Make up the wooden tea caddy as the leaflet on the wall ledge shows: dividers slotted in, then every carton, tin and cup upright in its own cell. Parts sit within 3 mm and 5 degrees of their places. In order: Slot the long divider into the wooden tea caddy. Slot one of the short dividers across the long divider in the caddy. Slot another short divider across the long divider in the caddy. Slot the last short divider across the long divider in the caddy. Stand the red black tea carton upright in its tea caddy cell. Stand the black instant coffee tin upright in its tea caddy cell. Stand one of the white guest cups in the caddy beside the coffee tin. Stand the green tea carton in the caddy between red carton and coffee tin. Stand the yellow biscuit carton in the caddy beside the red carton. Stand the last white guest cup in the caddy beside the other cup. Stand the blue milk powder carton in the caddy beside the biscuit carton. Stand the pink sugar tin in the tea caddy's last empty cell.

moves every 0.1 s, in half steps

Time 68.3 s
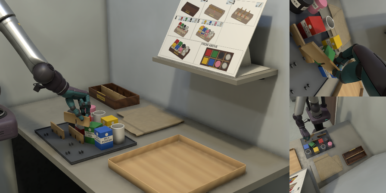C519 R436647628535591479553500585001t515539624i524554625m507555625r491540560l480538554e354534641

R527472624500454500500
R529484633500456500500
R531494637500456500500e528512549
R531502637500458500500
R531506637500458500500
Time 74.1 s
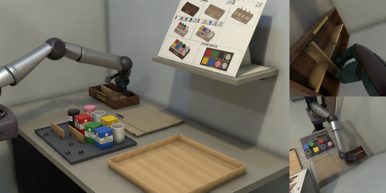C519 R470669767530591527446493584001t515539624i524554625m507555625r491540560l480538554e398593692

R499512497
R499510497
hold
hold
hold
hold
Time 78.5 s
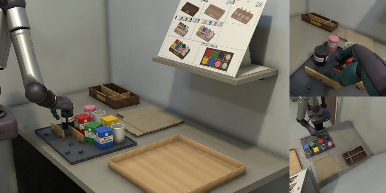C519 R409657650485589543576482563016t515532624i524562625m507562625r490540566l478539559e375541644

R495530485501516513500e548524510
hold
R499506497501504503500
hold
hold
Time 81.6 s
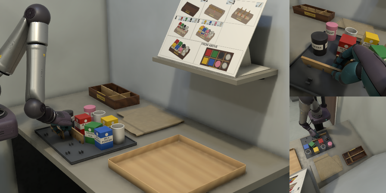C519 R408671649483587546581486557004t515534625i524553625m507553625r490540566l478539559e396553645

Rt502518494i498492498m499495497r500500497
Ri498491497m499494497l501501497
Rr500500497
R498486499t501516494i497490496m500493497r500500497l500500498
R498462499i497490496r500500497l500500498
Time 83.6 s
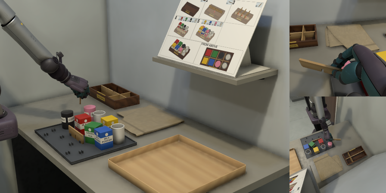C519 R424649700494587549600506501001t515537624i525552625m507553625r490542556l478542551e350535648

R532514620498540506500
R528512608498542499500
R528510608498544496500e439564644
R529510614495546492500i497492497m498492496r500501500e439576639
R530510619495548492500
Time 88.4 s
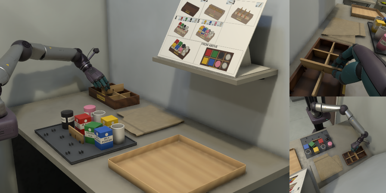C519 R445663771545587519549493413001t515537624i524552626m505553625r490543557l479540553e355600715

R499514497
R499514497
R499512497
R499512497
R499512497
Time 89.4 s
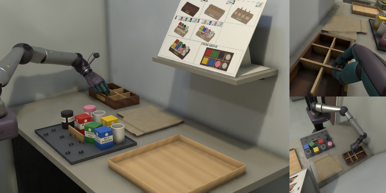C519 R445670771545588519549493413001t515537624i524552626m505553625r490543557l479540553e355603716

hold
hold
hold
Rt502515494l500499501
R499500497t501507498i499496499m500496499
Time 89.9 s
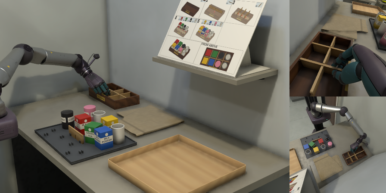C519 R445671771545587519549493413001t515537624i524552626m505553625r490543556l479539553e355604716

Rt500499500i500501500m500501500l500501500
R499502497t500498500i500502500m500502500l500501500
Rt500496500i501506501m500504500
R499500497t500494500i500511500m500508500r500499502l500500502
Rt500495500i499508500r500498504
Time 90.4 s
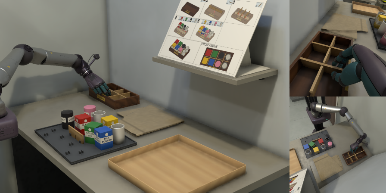C519 R445671771545588519549493413015t515531624i525561626m505560625r490542558l478540554e355604716

Rt500499500i499504499r500497504
Rm501501500r500499505l500500502
R499484497r500499504
R499462497r500500504l500500502
R500444493494494501500i500499500
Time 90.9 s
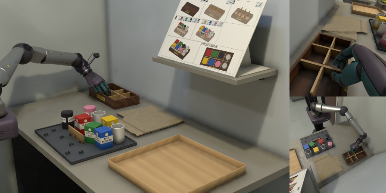C519 R445668771545588519549493413017t515531624i524563626m506562625r490540564l478540557e355603716

R500442486488484504500r500500502l501500502
R496448469480474506500
R494456446474468507500
R491462418471464508500l500499501
R489468391471464508500
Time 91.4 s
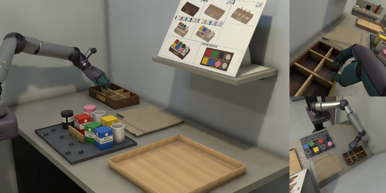C519 R444659762538592513566483426016t515531624i524562626m506562625r490540566l479539559e348590713

R485474372474466507500
R483480360476468508500
R480484357477470506500
R482486355476470508500
R483488356474470507500
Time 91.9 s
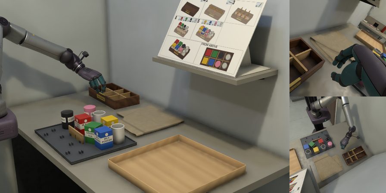C519 R441655737532595506580477445016t515531624i524562626m506562625r490540566l479539559e337571703

R483488356471466508500
R484490359471464508500
R483490360470462509500e481440440
R483490360470462509500e483444441
R483488360469462508500e484450444
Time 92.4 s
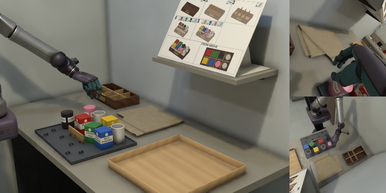C519 R437653705526596492593473475016t515531624i524562626m506562625r490540566l479539559e332558691

R483488360469462508500
R483490360470462509500
R483490360471464508500
R481492359473464509500
R481492359473466509500
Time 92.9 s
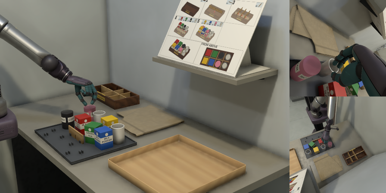C519 R434651677524595479597477506016t515531624i524562626m506562625r490540566l479539559e327551683

R479496358474468507500
R480500361474468507500
R481506364474466507500
R482514377471464508500
R485524393471462508500
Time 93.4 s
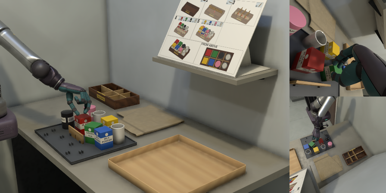C519 R430652649526591467593486533016t515531624i524562626m506562625r490540566l479539559e328562694

R489532417471462508500
R492540438473462509500
R494542458476468508500
R496536476482474505500
R498526489488484504500e535538520
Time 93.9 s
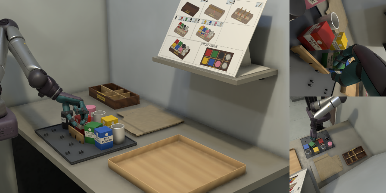C519 R429659638530585458583498555016t515531624i524562626m506562625r490540566l479539559e345574705

R497514493
hold
R499502497
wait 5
R501500498
hold
hold
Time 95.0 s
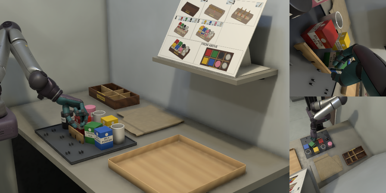C519 R429661638530585457582500557016t515531624i524562626m506562625r490540566l479539559e347577707

R499500497
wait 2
R499520497t500498500i500502500m500502500
R499540497
R499552497i500502500
R499550497
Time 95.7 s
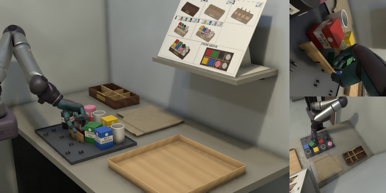C519 R429666638530585457582500557020t515529624i524564626m507564625r490540566l479539559e351582709

R498534496
hold
hold
hold
hold
R501500498t500505500i500494500m500494500
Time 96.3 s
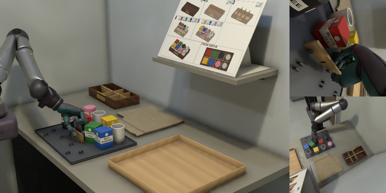C519 R429670638530585457582500557020t515529624i524564626m507564626r490540566l479539559e354586710

R501502498
R501504498i500494500m500494500
Rt500504501i500494500m500494500
R499502497i500494500m500494500
Rt500505500i500494500m500494500
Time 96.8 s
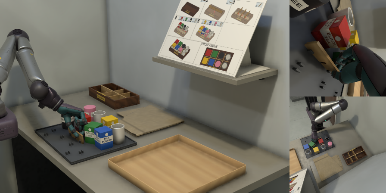C519 R429670638530585457582500557004t515535625i524555626m507554626r490540566l479539559e354587711

Rt500503499i500498499m500498499
Rt501509497i499496498m499497498r500500499
Rt502515495i498493497m499494497r500500497l501501498
Rt502519493i497490496m499492496
Rr500500497l501500497
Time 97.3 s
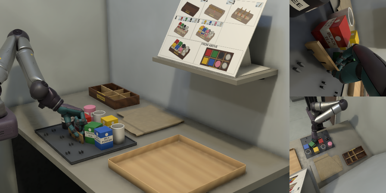C519 R429670638530585457582500557001t515537624i524554626m506553626r490540563l479540558e354587711

Rm499491495r500500497l500500497
Rl501499498
Rl501499498
hold
Rm500492496
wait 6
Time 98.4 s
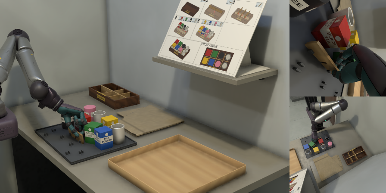C519 R429670638530585457582500557001t515537624i524554626m506553625r491540561l480538554e354587711

R498476499e482480495
R496450500e460452481
R489414502e425412461
R485394505500498500500e399392442
R488394511500486500500
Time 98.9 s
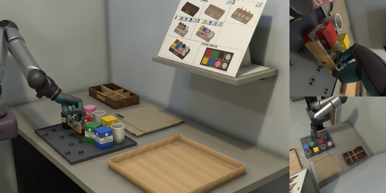C519 R428659639530585457582500557001t515537624i524554626m506553625r491540561l480538554e344575706

R494408525500474500500
R502432552500464500500
R509452582500458500500
R514472611500460500500
R517484625500462500500
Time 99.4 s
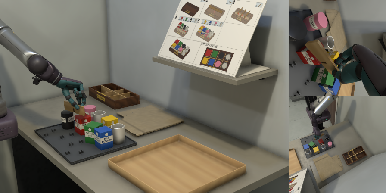C519 R429645654540585466565500576001t515537624i524554626m506553625r491540561l480538554e330564697

R519496633500468500500e453518503
R519502636500470500500e464522508
R519506636500470500500e476522511
R519508636503468499500e488518511
R518508635503466499500e500516512
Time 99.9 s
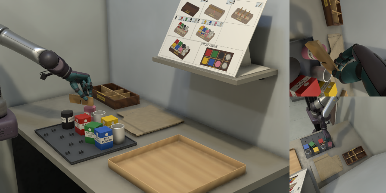C519 R433646682547585475546500589001t515537624i524554626m506553625r491540561l480538554e323568698

R518510635503464499500e507516514
R518510635500462500500e515516517
R519510633500462500500e521516519
R519510633500464500500e526518519
R519508633502464501500e532520521
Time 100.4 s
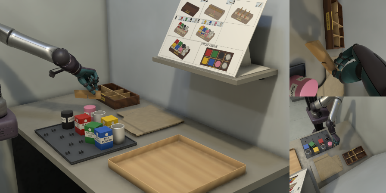C519 R437648711552585487522501598001t515538624i524554626m506553625r491540561l480538554e326572702

R519508633503464499500e535524523
R519508633503462499500e541526524
R519510633503462499500e544530524
R519508633502462501500e549532524
R520508632502464501500
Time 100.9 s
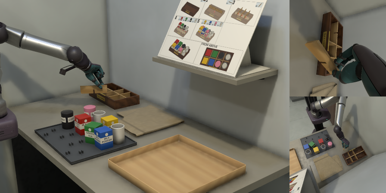C519 R441650740553585502496500600001t515538624i524554626m506553625r491540561l480538554e334577706

R520508632500464500500
R522508633501466498500
R521510634501468498500
R520510634503472499500
R520510634502474501500e571558519
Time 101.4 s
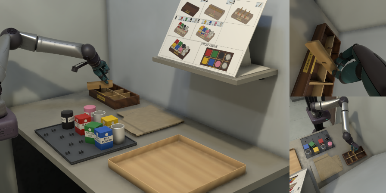C519 R446652768551585513474501596001t515538624i524554626m506553625r491540561l480538554e346585711

R522512633502472501500e582566517
R521516630502468501500
R519520615503464499500
R516522593503462499500
R510520561503466499500
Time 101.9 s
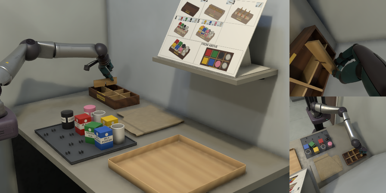C519 R449657793546585525452500588001t515538624i524554626m506553625r491540561l480538554e365598713

R507514530503474499500
hold
hold
hold
hold
R501500498500498500500
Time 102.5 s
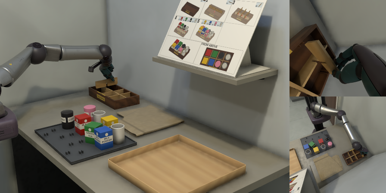C519 R450658796544585530445500583001t515538624i524554626m506553625r491540561l480538554e372602711

R499502502496496500500
R498506503494494498500
R499510502
R498512499
R499512497
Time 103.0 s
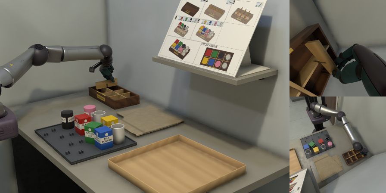C519 R450660797544585528442502582001t515538624i524554626m506553625r491540561l480538554e374604711

R499512497
R499512497499500502500
R499512497
R499514497
R499514497
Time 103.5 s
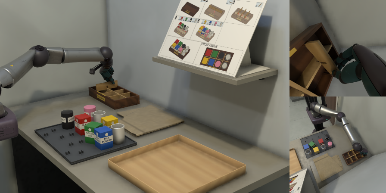C519 R449663797543586528442502582001t515538624i524554626m506553625r491540561l480538554e375606711

R499514497
R499512497
R499512497
R499514497
R499514497
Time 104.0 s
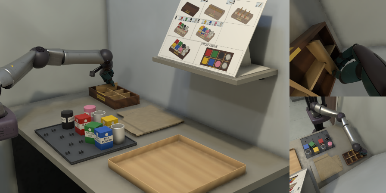C519 R449666797543586528442502582001t515538624i524554626m506553625r491540561l480538554e375607711

R499514497
R499514497
R499514497
R499514497
R499512497
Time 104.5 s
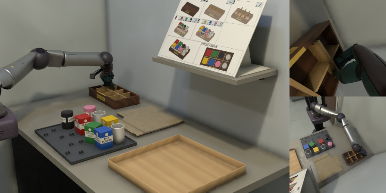C519 R449669797543586528442503582001t515538624i524554626m506553625r491540561l480538554e375609711

R499512497
hold
hold
hold
R501502498t501509497i499495498m500496498l500499500
Rt501500500i500500501m500499500l500500499
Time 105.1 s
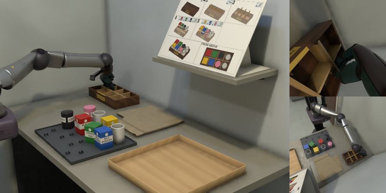C519 R449671797543586528442502582002t514537624i524554626m506553625r491540561l479538554e375609711

Rt500498500i500502500m500502500l500501500
R499502497t500496500i500506500m500505500l500501500
Rt500494500i500509500m500509500r500500501l500500502
Ri500508500r500500502l500500503
Rt500498500i500503499m500504500r500501503
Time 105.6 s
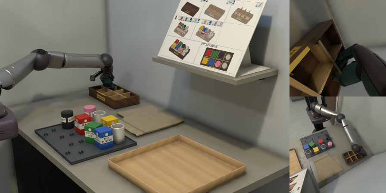C519 R449671797543586528442502582018t515530625i524563626m506562626r491540562l479538556e375610711

Rr499501503l500501503
R499498497t500501500r500500502l500500502
R499494497t500495500i500506500m500506500r500500502l500500502
R499474497t500483500i500518500m500518500
R500448493501500498500t500478500i500521500m500519500r500500501
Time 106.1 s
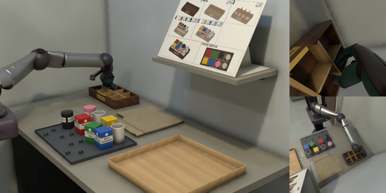C519 R449671797543586528442502582030t514524625i524570625m506570626r490541565l479539559e375609711

R495422471502500497500i500516500m500516500
R489410443503500495500
R481420407
R474440381504500498500e423416498
R472464363504500498500
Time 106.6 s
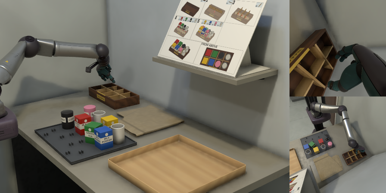C519 R447656785545584530442502582063t514508625i524585625m506585626r490541566l479539559e364594711

R472478356
R471486353502500497500
R469492352
R470496350501500498500e464450482
R470496350501500498500
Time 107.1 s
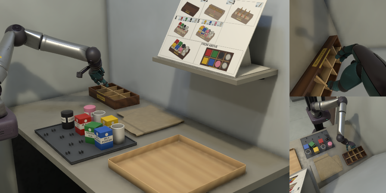C519 R441652753547582532442501582063t514508625i524585625m506586626r490541566l479539559e353581708

R472498351501500498500
R472496351502500497500
R472498351
R469498352502500497500e504468479
R472498351e513474480
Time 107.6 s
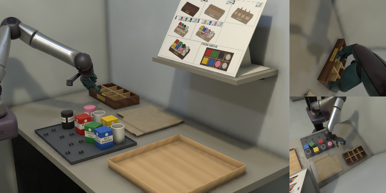C519 R435652723549580534442501582063t514508625i524585625m506586626r490541566l479539559e351572703

R471498353502500497500e522478481
R472496351e533478478
R472496351502500497500e543480478
R472496351e552482474
R472496351502500497500e564482467
